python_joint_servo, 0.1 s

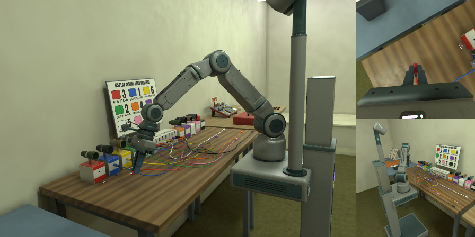R joints -44 36 15 91 -7 32 -8, 410 538 91, 14 36 -92, 93 -37 -1, 10. Torso joints 485. Base. Camera -228 1177 440, 55 -81 -18, -83 -55 -5
arm.servo_j([-0.775, 0.634, 0.269, 1.580, -0.123, 0.556, -0.132])
arm.gripper.move(0.010)
torso.move(0.485)
base.move(0.000, 0.000, 0.000)

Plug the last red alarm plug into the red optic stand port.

arm.servo_j([-0.876, 0.656, 0.117, 1.519, -0.136, 0.574, 0.102])
arm.gripper.move(0.000)
